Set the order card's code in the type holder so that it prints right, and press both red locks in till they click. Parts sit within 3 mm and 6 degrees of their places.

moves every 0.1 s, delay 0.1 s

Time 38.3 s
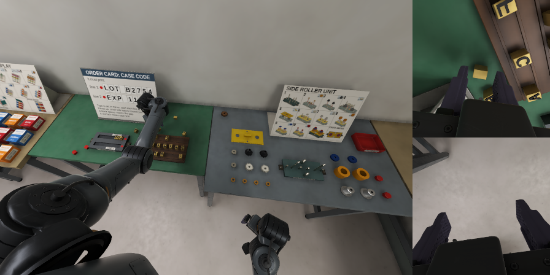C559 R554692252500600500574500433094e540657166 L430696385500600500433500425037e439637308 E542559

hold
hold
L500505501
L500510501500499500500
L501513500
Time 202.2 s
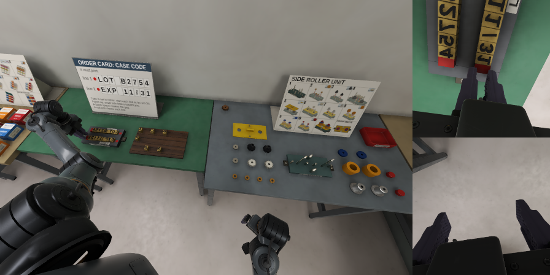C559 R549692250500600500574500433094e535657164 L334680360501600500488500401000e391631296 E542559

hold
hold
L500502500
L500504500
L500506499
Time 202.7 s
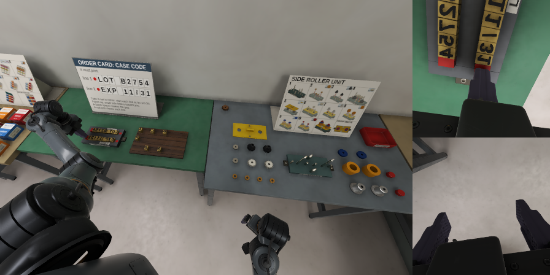C559 R549692250500600500574500433094e535657164 L334681360500600500488500401000e391631296 E542559

L500507500
L500508500
L501511499
L502514499
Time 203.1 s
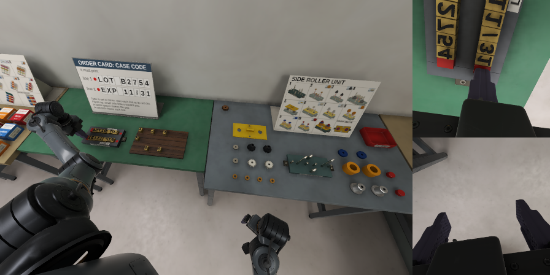C559 R549692251500600500574500433094e535657164 L334682360501600500488500401000e391631296 E542559

L502515499
L502515500
hold
hold
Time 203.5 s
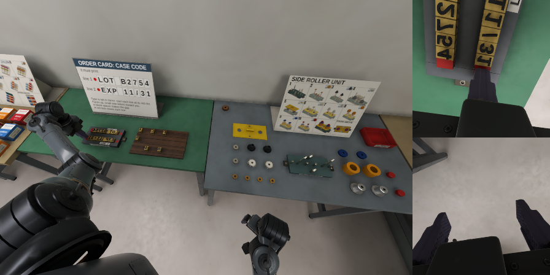C559 R549693251500600500574500433094e535657164 L334682360501600500488500401000e390631296 E542559

L501507499
L500496500501500501540
L496477503500500502540
L491458507500500502540
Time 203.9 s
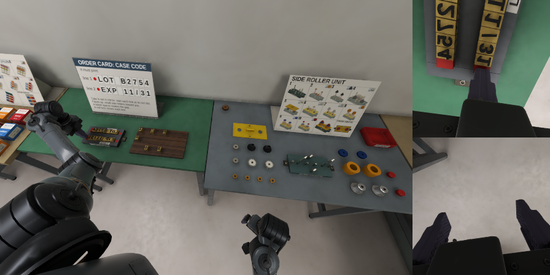C559 R549692250500600500574500433094e535657164 L333678360501600499488500401002e391630297 E542559

L485449513501500501540
L482449516501500500540
L485460513500500500540
L491475509499500500540
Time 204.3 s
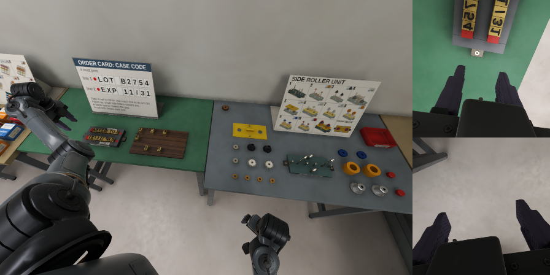C559 R549692251500600500574500433094e535657164 L326657366500600500488500401059e385619305 E542559

L497489504500500500535
L499497501
L500501500500500500500
hold
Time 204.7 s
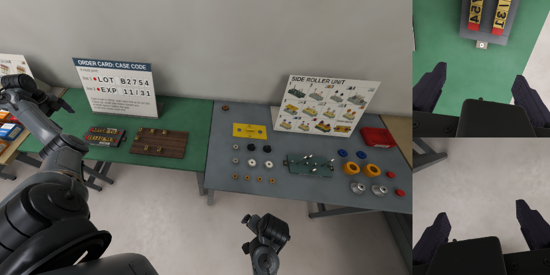C559 R549692250500600500574500433094e535657164 L326655367500600500488500401094e384616305 E542559

hold
hold
L500500500
hold
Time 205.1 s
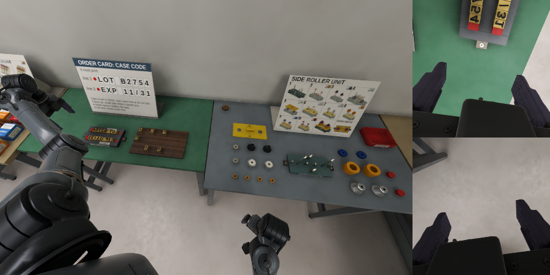C559 R549692250500600500574500433094e535657164 L326655367500600500488500401094e384616305 E542559

hold
hold
hold
hold
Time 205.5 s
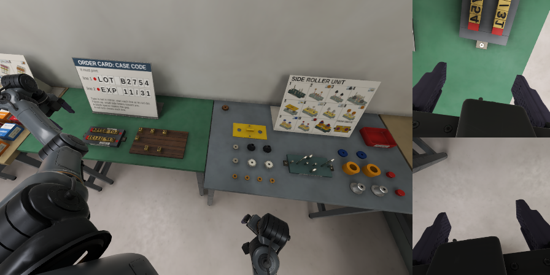C559 R549692250500600500574500433094e535657164 L326655367500600500488500401094e384616306 E542559

done
